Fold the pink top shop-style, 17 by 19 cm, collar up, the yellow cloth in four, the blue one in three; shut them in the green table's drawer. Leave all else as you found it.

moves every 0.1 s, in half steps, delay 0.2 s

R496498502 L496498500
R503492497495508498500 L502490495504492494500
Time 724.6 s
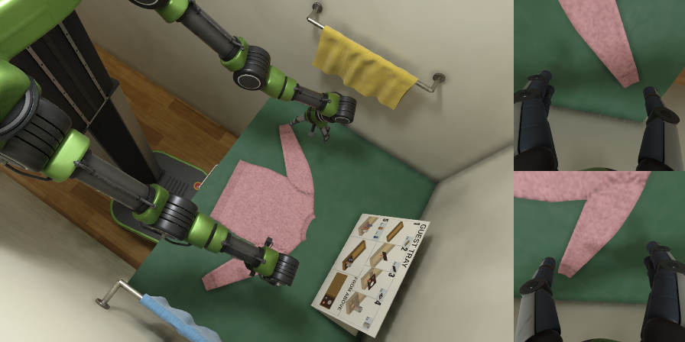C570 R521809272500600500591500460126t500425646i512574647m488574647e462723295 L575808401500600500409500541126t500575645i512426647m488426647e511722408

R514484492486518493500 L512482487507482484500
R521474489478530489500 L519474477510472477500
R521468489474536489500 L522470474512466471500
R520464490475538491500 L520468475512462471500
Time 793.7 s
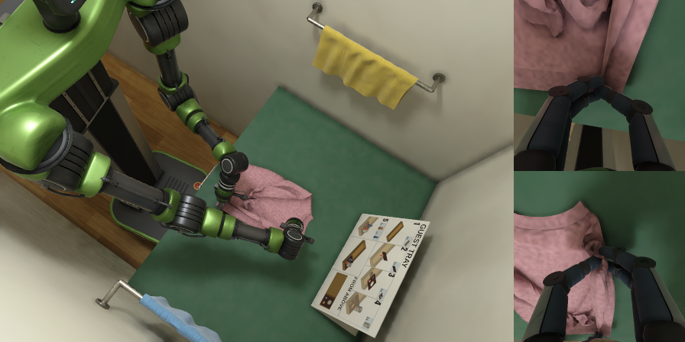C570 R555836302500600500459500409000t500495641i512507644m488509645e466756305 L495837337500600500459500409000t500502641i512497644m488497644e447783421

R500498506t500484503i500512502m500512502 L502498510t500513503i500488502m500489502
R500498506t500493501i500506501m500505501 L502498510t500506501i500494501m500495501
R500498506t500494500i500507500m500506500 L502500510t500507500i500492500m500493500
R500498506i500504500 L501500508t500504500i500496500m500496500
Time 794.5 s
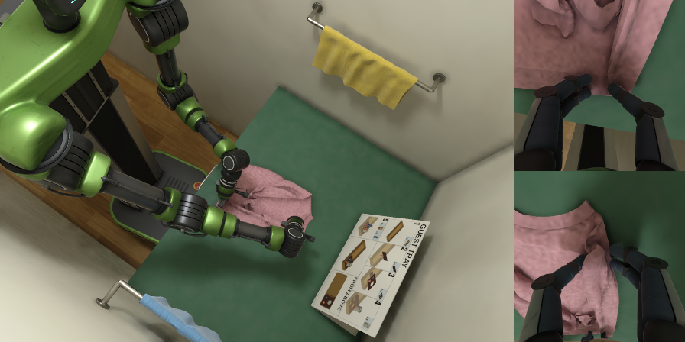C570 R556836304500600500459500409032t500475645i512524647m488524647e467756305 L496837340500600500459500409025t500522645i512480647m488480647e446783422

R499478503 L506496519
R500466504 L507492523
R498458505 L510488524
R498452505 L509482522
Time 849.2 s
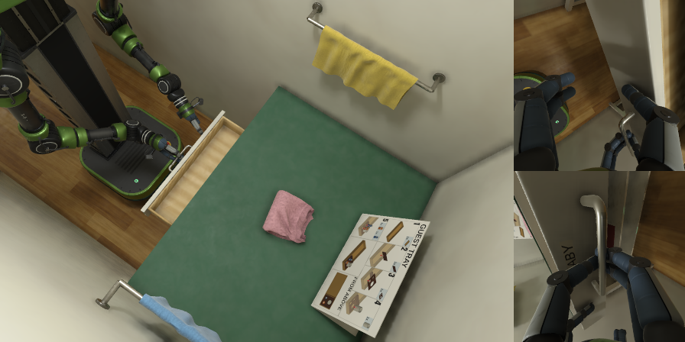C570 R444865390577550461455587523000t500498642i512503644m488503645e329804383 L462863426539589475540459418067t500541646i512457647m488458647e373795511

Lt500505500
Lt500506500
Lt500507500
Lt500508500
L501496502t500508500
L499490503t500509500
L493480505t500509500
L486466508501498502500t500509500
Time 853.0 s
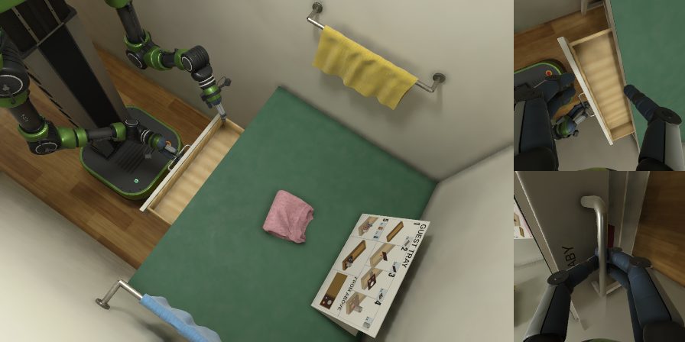C570 R443865390577550461455587523000t500499642i512503644m488503645e329804382 L485808418518598488552481417070t500545645i512457647m488458647e407805480

hold
hold
R493498503
R487498505
R480498510
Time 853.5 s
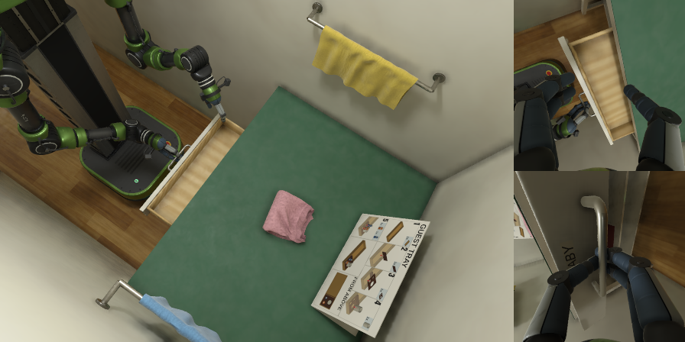C570 R443865390577550461455587523000t500499642i512503644m488503645e329804382 L484808418518598488552481417070t500545645i512457647m488458647e406805480

R475498512
R472498516
R470498517
R470498517
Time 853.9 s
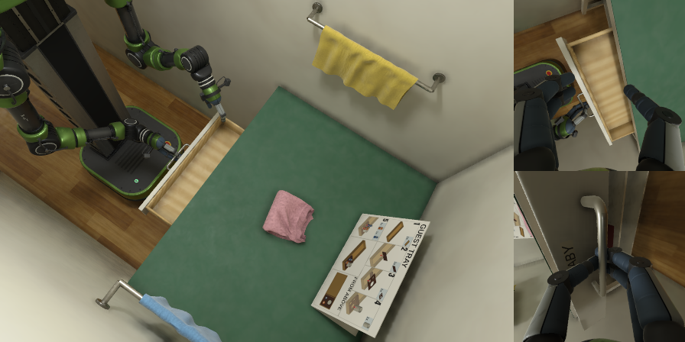C570 R441865391577550461455587523000t500499642i512503644m488503645e328804381 L484808418518598488552481417070t500545645i512457647m488458647e406805480

R470498517
R470498517
R468498517
R468498517
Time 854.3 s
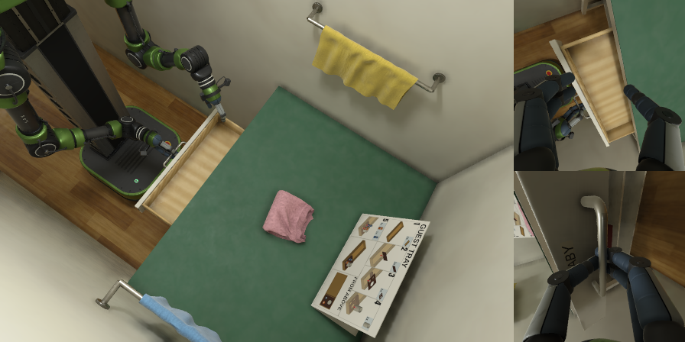C570 R437865394577550461455587523000t500499642i512503644m488503645e328803379 L484808418518598488552481417070t500545645i512457647m488458647e406805480

R468498517
R469498515
R471498514
R475498512
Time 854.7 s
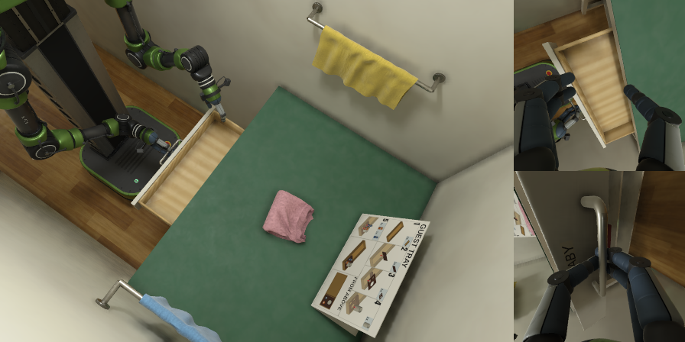C570 R433865396577550461455587523000t500499642i512503644m488503645e328803377 L484808418518598488552481417070t500545645i512457647m488458647e406805480

R479498511
hold
hold
hold
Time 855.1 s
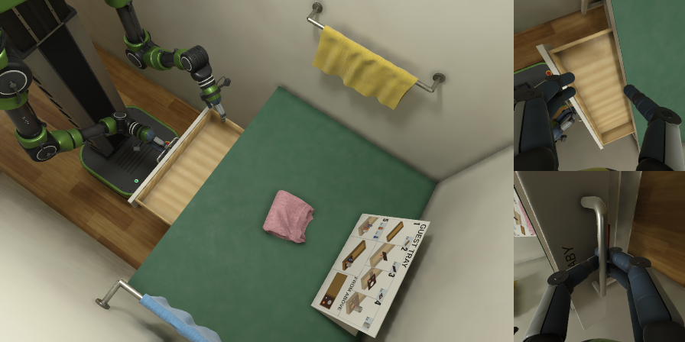C570 R430865398577550461455587523000t500499642i512503644m488503645e328803375 L484808418518598488552481417070t500545645i512457647m488458647e406805480

hold
R490498502
R487498505
R481498508
R479498511
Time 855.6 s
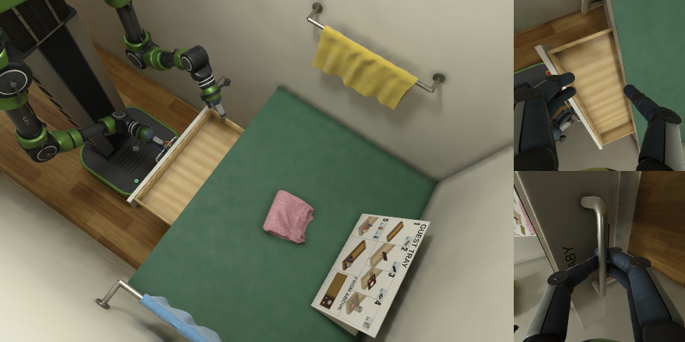C570 R429865399577550461455586523000t500499642i512503644m488503645e328803375 L484808418518598488552481417070t500545645i512457647m488458647e406805480

R475498512
R475498512
R473498513
R473498513
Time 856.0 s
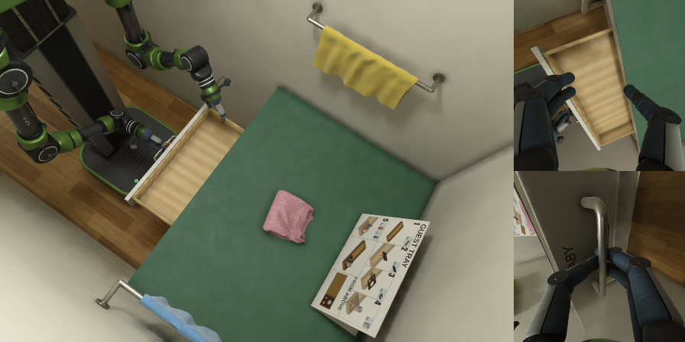C570 R427865401577550461455587523000t500499642i512503644m488503645e329803374 L484808418518598488552481417070t500545645i512457647m488458647e406805480

R473498513
R473498513
R473498513
R473498513
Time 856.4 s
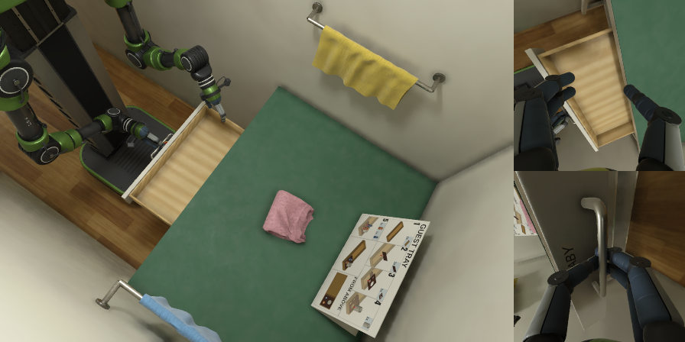C570 R423865403577550461455586523000t500499642i512503644m488503645e330803372 L484808418518598488552481417070t500545645i512457647m488458647e406805480

R473498513
R474498515
R477498512
R482498509
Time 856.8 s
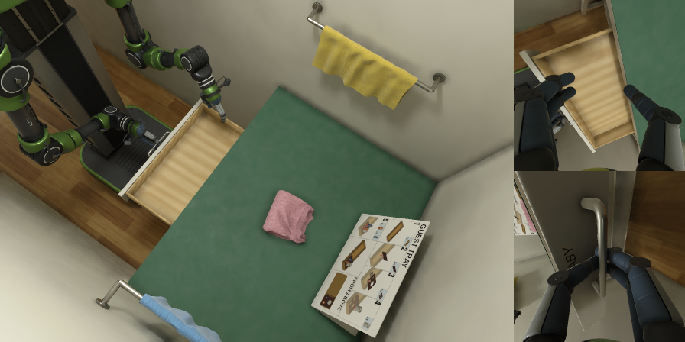C570 R420865405577550461455586523000t500499642i512503644m488503645e331803371 L484808418518598488552481417070t500545645i512457647m488458647e406805480

hold
hold
hold
hold
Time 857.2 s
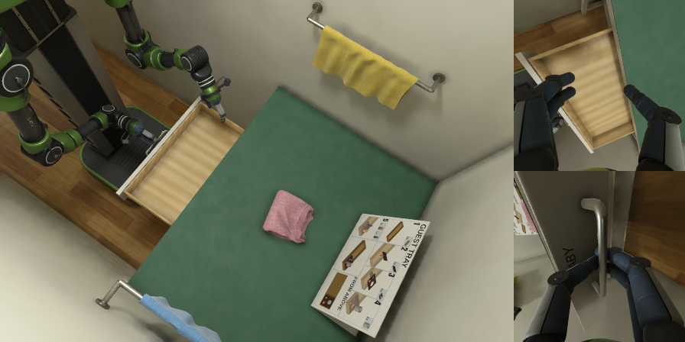C570 R418865406577550461455586523000t500499642i512503644m488503645e332803370 L484808418518598488552481417070t500545645i512457647m488458647e406805480

R493498503
R489498505501498502500
R485498506502496506500
R482496509504492509500
R480496510504492509500
R480498510504492509500
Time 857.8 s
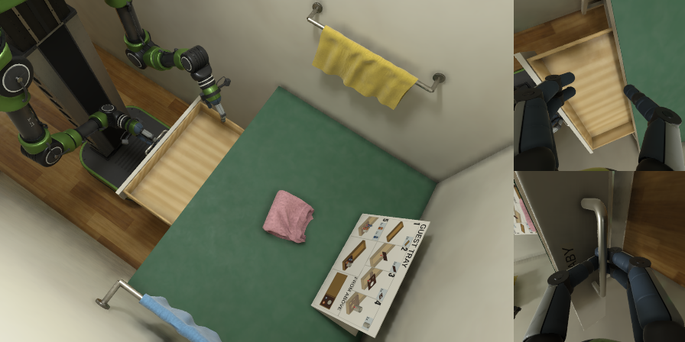C570 R417865407577551462454586523000t500499642i512503644m488503645e332802370 L484808418518598488552481417070t500545645i512457647m488458647e406805480

R480498510504492509500i500486493
R480498510505492511500
R480496510505490511500
R480496510504492509500m500486492
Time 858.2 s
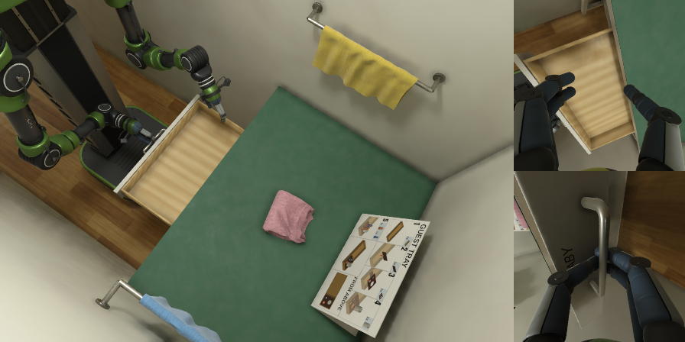C570 R415865408576556466448583522000t500499642i512503644m488503645e331802366 L484808418518598488552481417070t500545645i512457647m488458647e406805480

R482496509503494507500
Rt500518489m500486492
hold
R486494508500498500500
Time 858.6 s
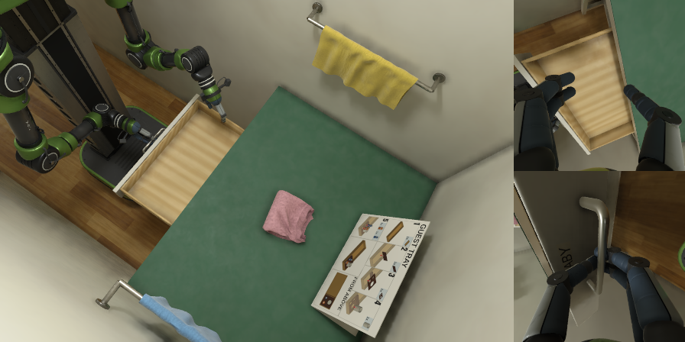C570 R413865409574561471443579522000t500497643i512502644m488503645e330801363 L485808418518598489552481417070t500545645i512457647m488458647e406805480

hold
hold
R483494511501496502500
R477494514502494506500 L496496502
R474494517504492509500t500520488
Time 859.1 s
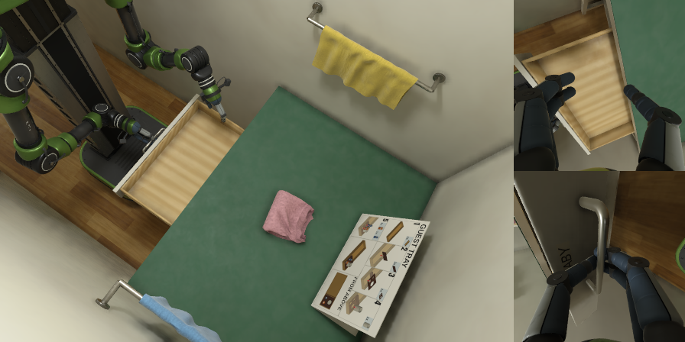C570 R413866409573562471442579522000t500496643i512501644m488502645e330800363 L484808418518598488552481417070t500545645i512457647m488458647e406805480

R471494518504492509500
R468492522504490509500
R466492523504490509500
R467490524506490509500
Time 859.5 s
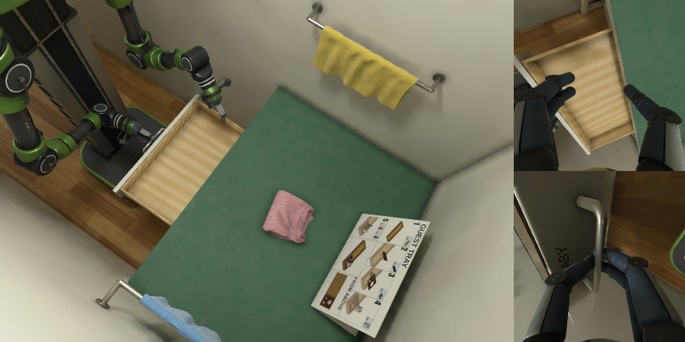C570 R412866409571565474438576521000t500492645i512500644m488501644e329800361 L485808418518598489552481417070t500545645i512457647m488458647e406805480

R467490526506490509500t500530482
R469490525505490507500
R472488527502492506500
Rt500538480m500493496
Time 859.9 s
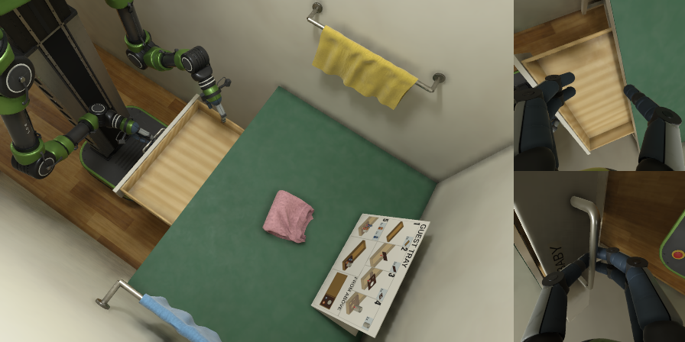C570 R410867410568570479433571520000t500482649i512499644m488498642e329798357 L485808418518598489552481417070t500545645i512457647m488458647e406805480

Rm500495498
hold
hold
R480492521
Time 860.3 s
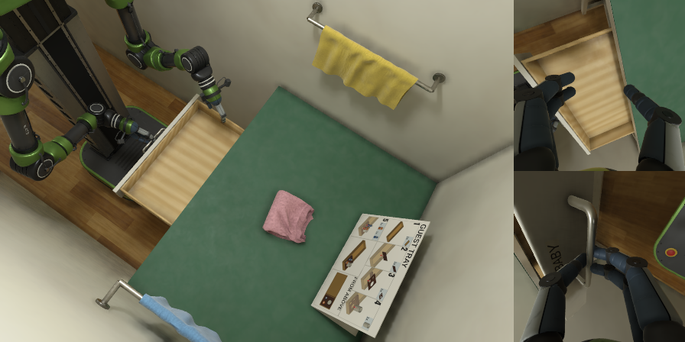C570 R409866411566573481430569520002t500477650i512499643m488493639e328798356 L484808418518598489552481417070t500545645i512457647m488458647e406805480

hold
R482492520
R485490517
R489488515
R493486509
R500482504
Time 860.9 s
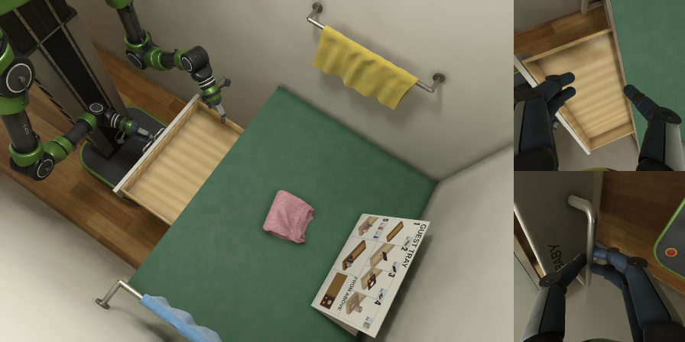C570 R409866411566573481430569520003t500476650i512499643m488493640e328798356 L484808418518598489552481417070t500545645i512457647m488458647e406805480

R503482501
R506482498m500494497
R506486498t500536481i500482490m500490494
R506492498t500517493i500488494m500493496
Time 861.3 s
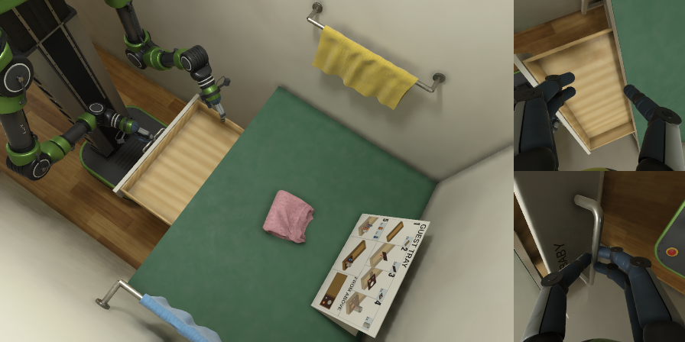C570 R409864411567572482430569520003t500482648i512506646m488499643e327797356 L484808418518598488552481417070t500545645i512457647m488458647e406805480

Rt500495502i500495498m500496498
Rt500492502i500496498m500496498
Rt500492502i500497498m500498498
Rt500493500i500499498m500500498
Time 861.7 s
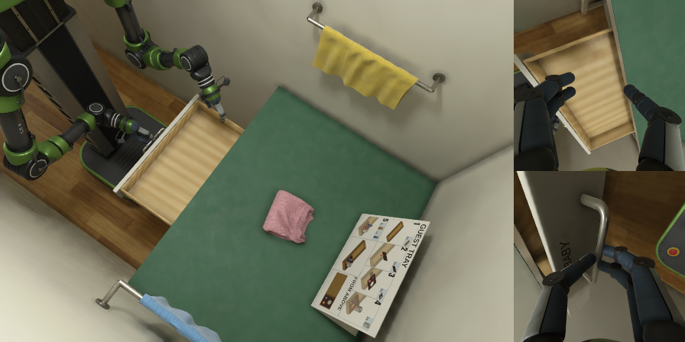C570 R410863410567572482430569519005t500485648i512511648m488503645e325797355 L484808418518598488552481417070t500545645i512457647m488458647e406805480

Rt500494499i500504498m500508500
Rt500499498i500505498m500512501
Rt500503498i500505499m500514503
Rt500504498m500509502
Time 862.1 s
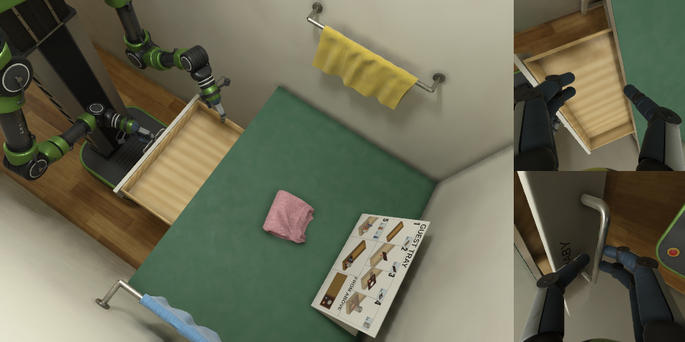C570 R410863410567572482430569519017t500477648i512514646m488507644e325797355 L484808418518598488552481417070t500545645i512457647m488458647e406805480

R498498501t500504499i500501501m500504502
Rt500493499i500509501m500509501
hold
Rt500493500
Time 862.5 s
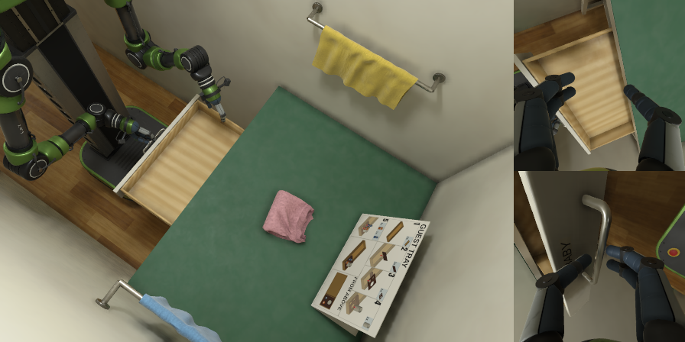C570 R411863410567572482430569519021t500480646i512518646m488518646e325797355 L484808418518598488552481417070t500545645i512457647m488458647e406805480

Ri500503500
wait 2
L498500501500502500500
L497500499500504500500
L495502493497506499500
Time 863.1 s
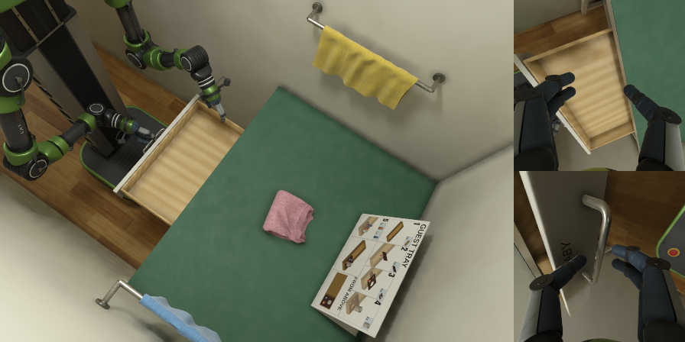C570 R410863410567572482430569519036t500473646i512526647m488526647e325797355 L484808418518598488552481417070t500545645i512457647m488458647e406805480

L491504489495510498500
L487506484492516497500
L483506479490522496500
R498498501 L480506472484526493500
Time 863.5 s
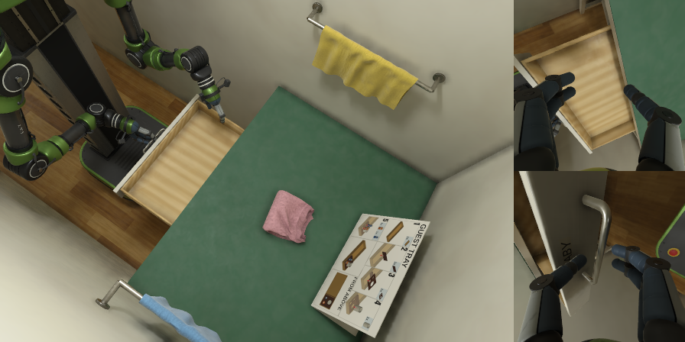C570 R410863410567572482430569519036t500473646i512526647m488526647e325797355 L484808417518598487550480416070t500545645i512457647m488458647e406805480

R496494502 L476506467482528492500
R491486506 L475506465479530491500
R488476507 L474502463477528492500
R484466509 L473500466475526493500
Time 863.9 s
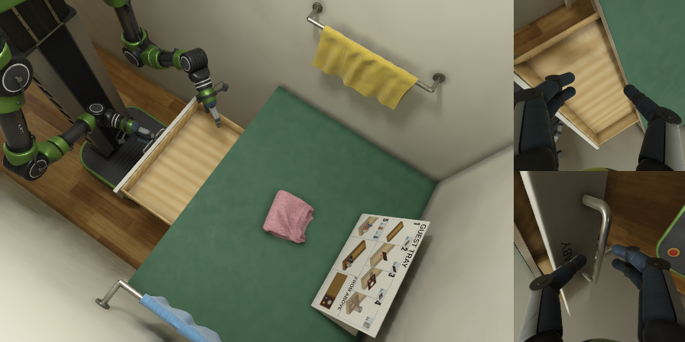C570 R410863410567572482430569519036t500473646i512526647m488526647e325797355 L481810412518596477537472411070t500545645i512457647m488458647e403805483

R483454507 L474496467473524492500
R487442505 L473494470473522492500
R491434499 L475492471471518492500
R495428493 L476488473471516492500
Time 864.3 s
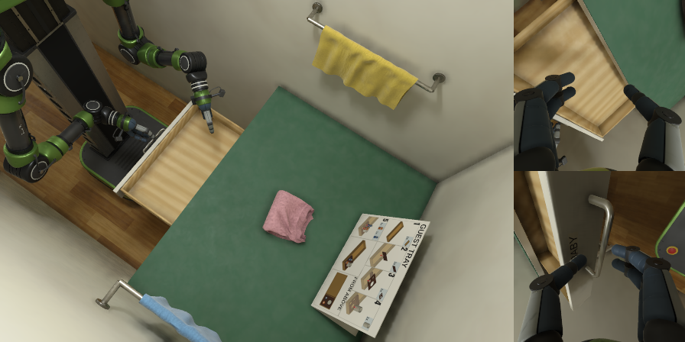C570 R409859411567572482430569519036t500473646i512526647m488526647e326796352 L477810407518592464523461411070t500545645i512457647m488458647e398805485

R497424486 L479486476471512492500
R497424482t500496500i500504500m500505500 L481484480471510492500
R497426477 L482482483469506493500
R498432475t500493500i500507500m500507500 L486480486469504493500
